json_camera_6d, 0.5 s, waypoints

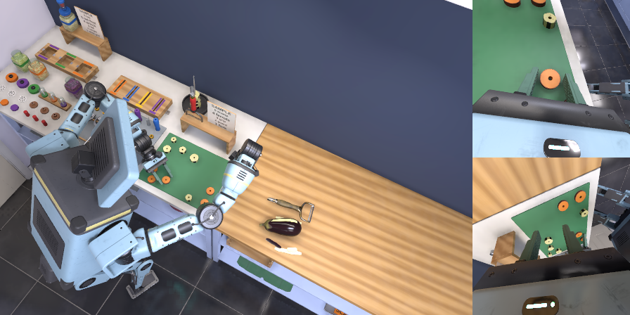R -26 54 1609, -42 41 81, -52 62 -58, 44. L -342 103 1740, 47 83 31, -74 56 -37, 50. Base. Camera 1612, 5 -49 -87
{"right": {"position": [-0.026, 0.054, 1.609], "rotation": [0.745, 0.665, 0.046, -0.521, 0.624, -0.582], "gripper": 0.044}, "left": {"position": [-0.342, 0.103, 1.740], "rotation": [0.475, 0.057, -0.878, -0.744, 0.558, -0.367], "gripper": 0.050}, "base": [0.000, 0.000, 0.000]}

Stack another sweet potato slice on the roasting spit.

{"right": {"position": [-0.026, 0.054, 1.610], "rotation": [0.749, 0.661, 0.042, -0.522, 0.628, -0.578], "gripper": 0.044}, "left": {"position": [-0.342, 0.103, 1.740], "rotation": [0.476, 0.056, -0.878, -0.744, 0.558, -0.367], "gripper": 0.040}, "base": [0.000, 0.000, 0.000]}
